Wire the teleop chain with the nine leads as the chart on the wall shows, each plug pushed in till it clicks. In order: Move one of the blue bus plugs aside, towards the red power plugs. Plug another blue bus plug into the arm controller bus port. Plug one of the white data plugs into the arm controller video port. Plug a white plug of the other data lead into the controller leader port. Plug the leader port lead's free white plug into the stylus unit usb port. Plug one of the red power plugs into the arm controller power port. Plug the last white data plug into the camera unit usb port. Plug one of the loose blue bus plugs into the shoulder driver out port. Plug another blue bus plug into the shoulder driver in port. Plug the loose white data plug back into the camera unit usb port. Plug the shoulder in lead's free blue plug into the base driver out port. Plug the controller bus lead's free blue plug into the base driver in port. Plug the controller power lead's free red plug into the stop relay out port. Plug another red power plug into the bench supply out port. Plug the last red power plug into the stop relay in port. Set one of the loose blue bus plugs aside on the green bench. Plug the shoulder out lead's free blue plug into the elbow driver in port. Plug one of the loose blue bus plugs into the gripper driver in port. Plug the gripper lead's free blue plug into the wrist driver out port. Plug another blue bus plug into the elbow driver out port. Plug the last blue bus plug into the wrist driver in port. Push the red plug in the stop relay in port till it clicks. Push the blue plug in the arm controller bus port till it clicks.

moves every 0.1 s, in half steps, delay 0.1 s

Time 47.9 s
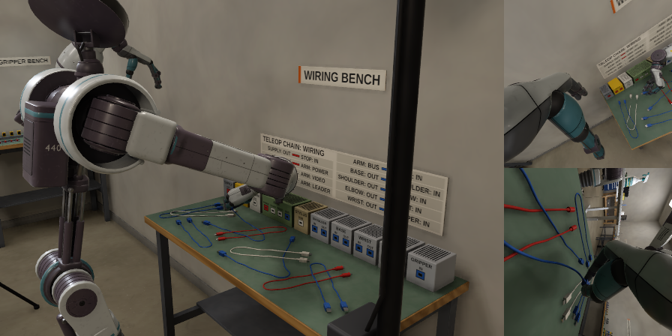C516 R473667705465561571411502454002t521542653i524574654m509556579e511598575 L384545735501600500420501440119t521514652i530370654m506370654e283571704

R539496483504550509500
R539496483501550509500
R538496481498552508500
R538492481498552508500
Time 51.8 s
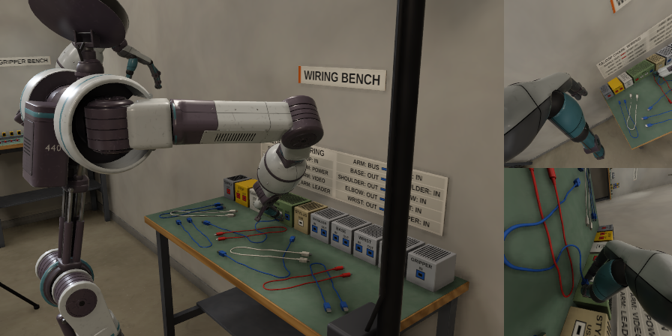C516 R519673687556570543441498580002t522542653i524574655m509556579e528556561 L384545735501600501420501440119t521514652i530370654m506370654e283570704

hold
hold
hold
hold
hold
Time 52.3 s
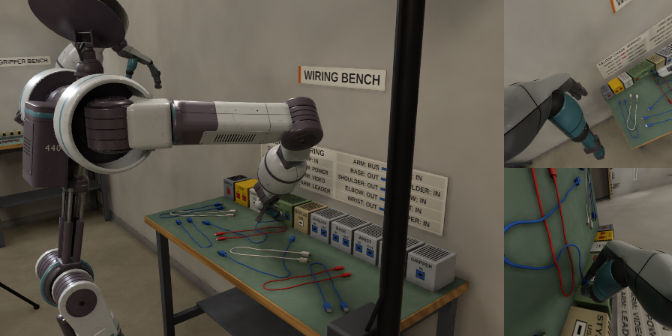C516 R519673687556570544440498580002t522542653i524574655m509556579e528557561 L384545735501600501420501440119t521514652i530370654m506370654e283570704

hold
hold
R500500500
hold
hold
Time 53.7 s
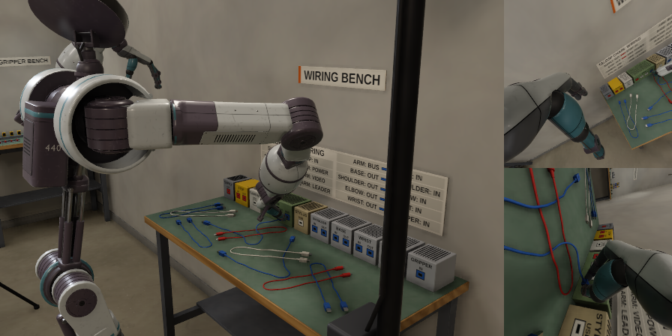C516 R521673688556570544440498580002t522542653i524574655m509556579e528557561 L384545735501600500420501440119t521514652i530370654m506370654e283570704

hold
hold
hold
hold
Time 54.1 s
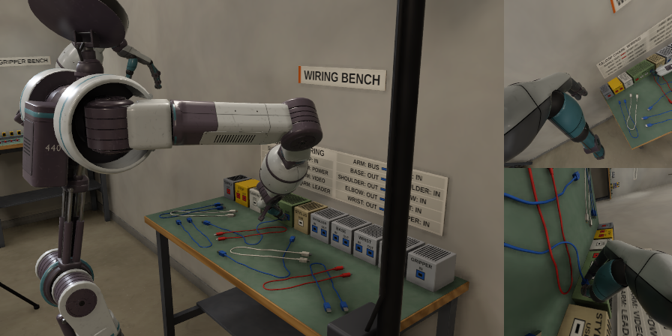C516 R522673689556570544440498580002t522542653i524574655m509556579e528557562 L383545735501600500420501440119t521514652i530370654m506370654e283570704

R503500501t500508498i501492498
R504500502
R508500504t500509497i501491497
R508502504t500510497i501490497
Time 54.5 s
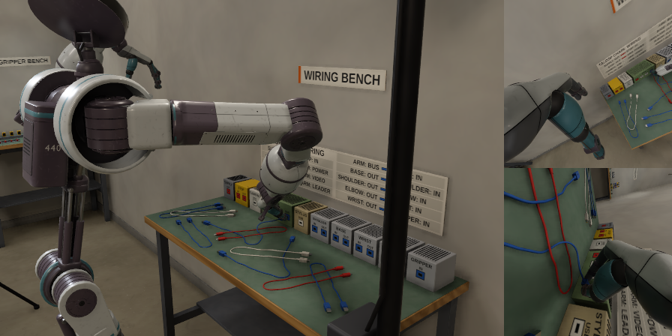C516 R522673689556570544440498580002t522542653i524574655m509556579e528558562 L383545735501600501420501440119t521514652i530370654m506370654e283570704

R509502506t500512496i502488496
R509502506t501514496i503486495
R512502507t501516495i503484494
R509502506t501518494i503482493m500500499
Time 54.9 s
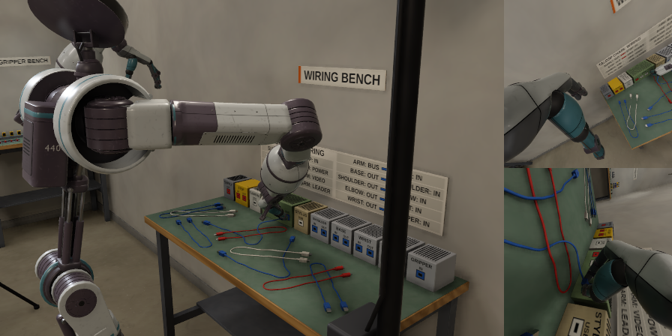C516 R523673690556570544440498580001t522543653i525573654m509556579e528558562 L383545735501600501420501440119t521514652i530370654m506370654e283570704

R512502507t501520493i503480493
R513502508
R514502510
R516502509
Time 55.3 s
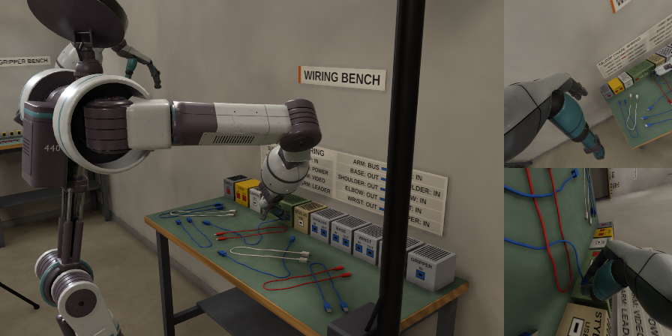C516 R523673690556571544440498580001t523543653i525573654m509556578e528558562 L383545734501600501420501440119t521514652i530370654m506370654e283570704

R517502510501500497500
R519504511
R519504511
hold
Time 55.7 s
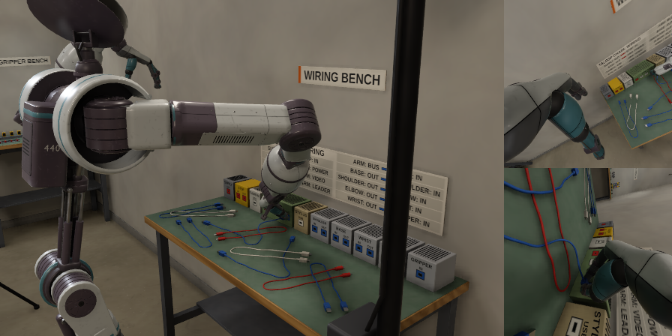C516 R524673691556570544440498580001t524543653i526573655m509556578e527558563 L383545734501600501420501440119t521514652i530370654m506370654e283570704

hold
hold
R508504504
R503504501
R501504497
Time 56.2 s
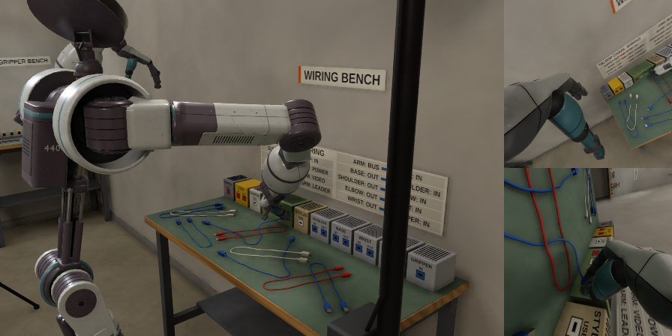C516 R524673691556570544440498580001t524543653i526573655m509556578e527559562 L383545734501600501420501440119t521514652i530370654m506370654e283570704

R498502497
R498502497
Rt502517495i502483494
Rt501511497i500489497
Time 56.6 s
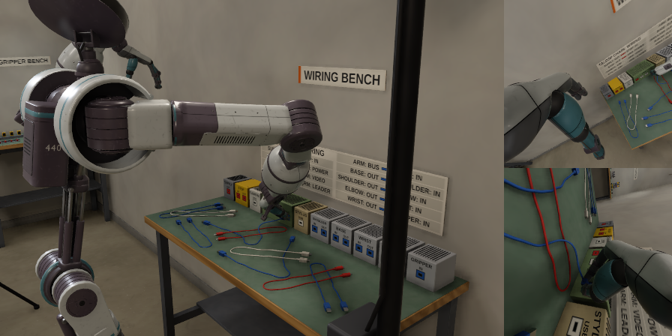C516 R524673691557570544440498580001t522543653i525573655m509556578e528559562 L384545735501600500420501440119t521514652i530370654m506370654e283570705

Rt502513496i501487496
Rt502509497i501491497
Rt502509498
Ri501491497 L503502501
Rt502511497i501489497 L508504502
Rt502509497i501491497 L511506502503502501500
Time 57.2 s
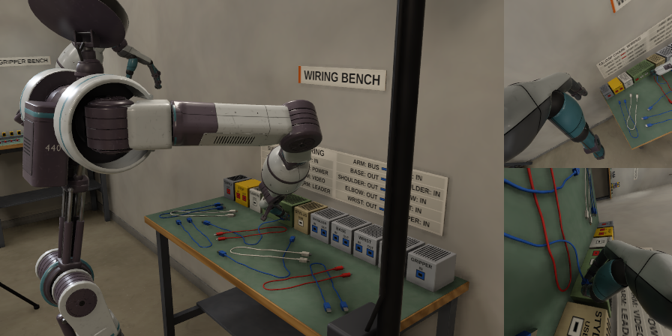C516 R524673691557570544440498580002t522543653i524574655m509556578e528559562 L384545735501600500420501440119t521514652i530370654m506370654e283570704

Rt503510497i502490497 L516506502e505500504
Rt503509497i502491497 L518508502503502501500e509502506
Rt503511497i502489497 L522510504503502501500e509502506
Rt503513496i502487496 L527514504504504499500e508500504
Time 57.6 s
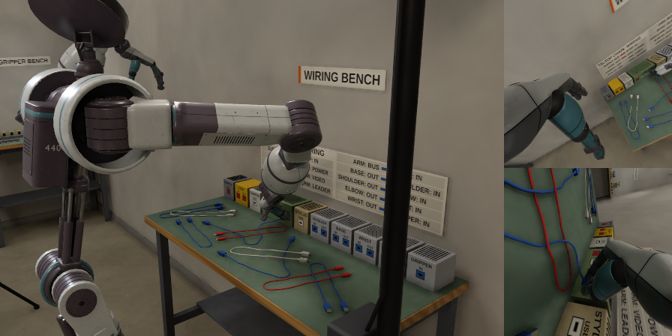C516 R524673691557570544440498580002t522543653i524574655m509556578e528559562 L387547735500600502420501440119t521514652i530370654m506370654e283570705

Rt503515495i502485495 L529516504504504499500e512500507
Rt502513496i501486495 L532520505506504501500e510500508
Rt502511497i501489496 L535520505506504501500e513498508
Rt503513496i502487496 L539520505507504500500e513498508
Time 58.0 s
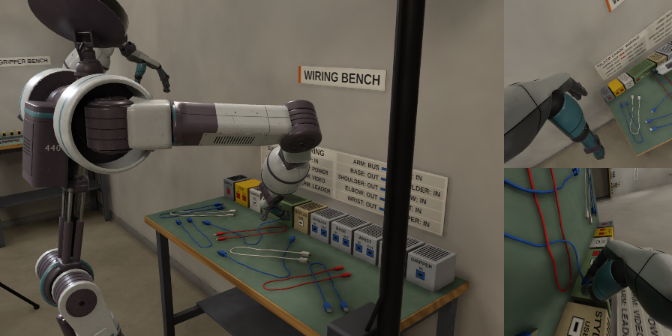C516 R524673690557570544440498580001t522543653i524574655m509556578e528559562 L392550737499600505418502443119t521514652i530370654m506370654e285569707

Rt503515495i502485495 L541522504507506500500e513498508
Rt502513496i502487496 L541530504508506502500e513500508
Rt503511497i502489497 L543528502508506502500e513498508
Rt503513497i502487496 L546528503508506502500e517498510
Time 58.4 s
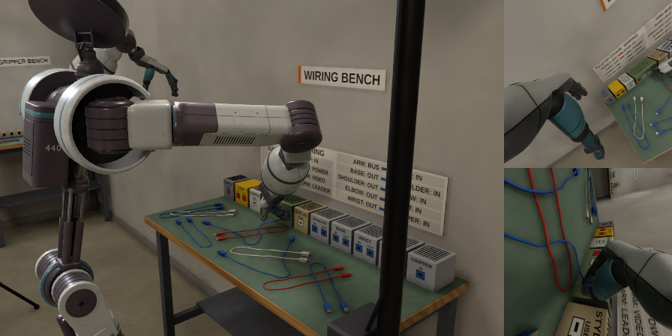C516 R524673690557570544440498580001t522543653i524574655m509556578e528559562 L401555738498600510416504446119t521514652i530370654m506370654e288568708

Rt503511497i502488496 L546530503510508500500e516498509
Rt501508497i501491497 L544536501510508500500e512500507
Rt502509497i502490497 L546536500510510500500e516500509
Ri501491497 L546538500511510502500e516500509
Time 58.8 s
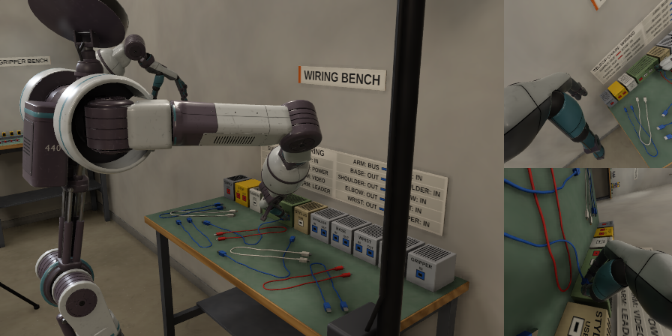C516 R524673690557570544440498580001t522543653i524574655m509556578e528559562 L410561739497599516413506450119t521514652i530370654m506370654e290566710

Rt502509498 L547540497511510502500e514500510
Rt502510497i501490497 L544536497513510501500e514496507
Rt502512497i502488497 L543544495511512502500e510496508
Rt502510497i501490497 L541540496513512501500e509490506
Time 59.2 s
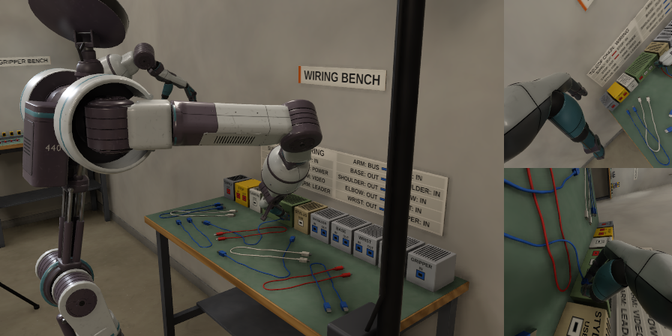C516 R524674690556570544440498580002t522543653i524574655m509556578e528559562 L419570739496597524410507457119t521514652i530370654m506370654e293565712

Rt502509498i502491498 L540548495511512502500e506488506
Rt502511497i502489496 L537544494513512501500e502482503
Rt502509497i501490497 L532546493511512502500e502482503
Ri501491497 L528550491511514502500e497482502
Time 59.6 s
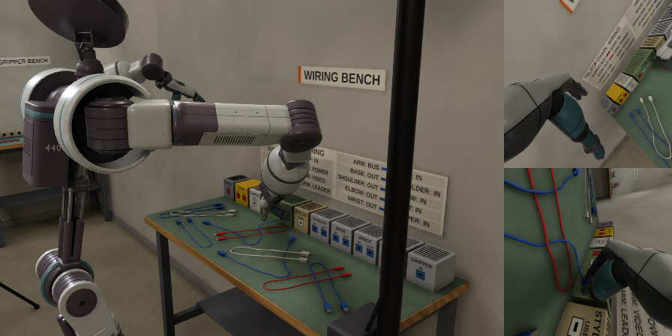C516 R524673691557570544440498580002t523543653i524574655m509556578e528558562 L427578739496594533407508465119t521514652i530370654m506370654e296563714

L526548492511514502500e497482502
Rt502511497i502489497 L523548492511514502500e498482501
Rt502510497i501490497 L519550489511514502500e500484500
Rt502509498i501491498 L515550487509514503500e498486501
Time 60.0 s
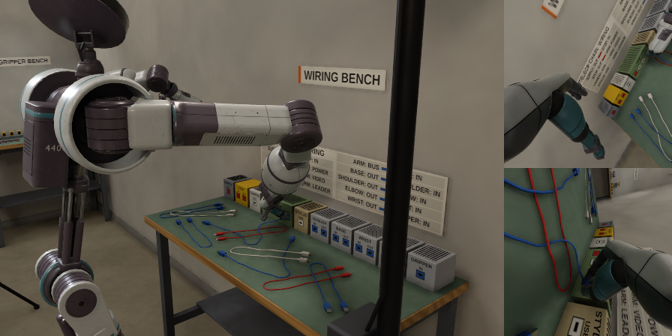C516 R524673690557570544440498580002t522543653i524574655m509556578e528559562 L433588738497591540404508475119t521514652i530370654m506370654e297560715

Ri501491497 L513552487509514503500e498486501
L511550488509514503500e496486501
Rt502510497i502490497 L508548487508514502500e492486498
Rt502509497i502491497 L505548487507514503500e494490499
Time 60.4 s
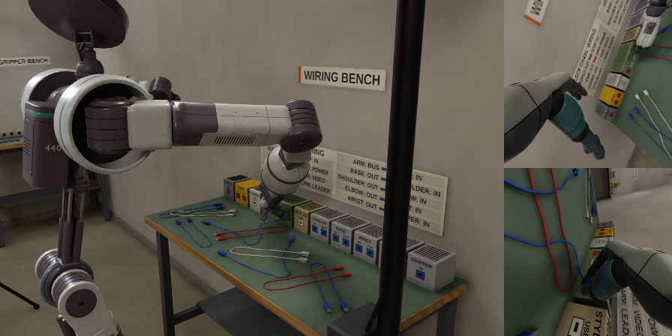C516 R524673690557570544440498580002t522543653i524574655m509556578e528559562 L436598735499588547401507485119t521514652i530370654m506370654e297558715

L502550484507514503500e496492498
Ri501491497 L500546486507514503500e496490498
Rt501509498 L497546485504514502500e491490497
L496546483504512502500e496494498
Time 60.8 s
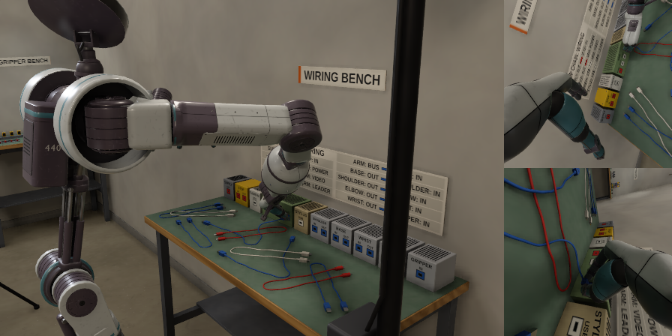C516 R524673691557570544440498580002t523543653i525574655m509556578e528559562 L437608733502585552400505495119t521514652i530370654m506370654e296556715

L495542482504512502500e493494497
L493540483504512502500e498496497
L492538484504512502500e491494497
L492538484502510503500e494494499
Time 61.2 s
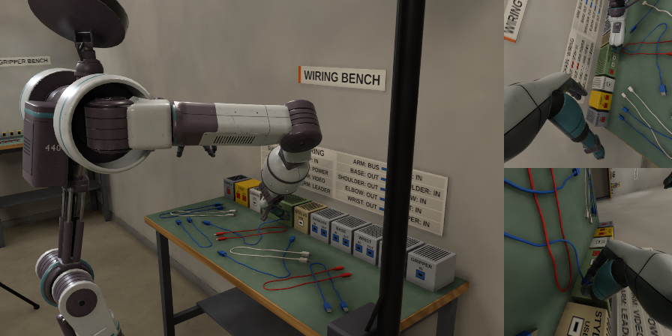C516 R524673690557570544440498580002t522543653i524574654m509556578e528559562 L436617729505584554400503504119t521514652i530370654m506370654e295555714

L492534484501510502500e496494498
L493530486501510502500e493494497
L492530484501510502500
L493526486501508502500
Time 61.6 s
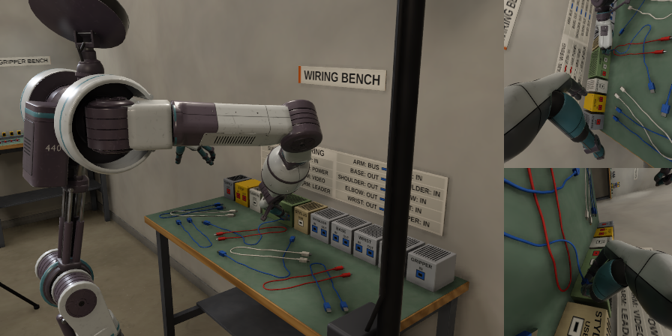C516 R524673690557570544440498580002t522543653i524574654m509556578e528559562 L435624726508583555401502511119t521514652i530370654m506370654e294554714

L491526487501506502500
L492520488500506500500
L493518490500506500500
L494514492e500494500
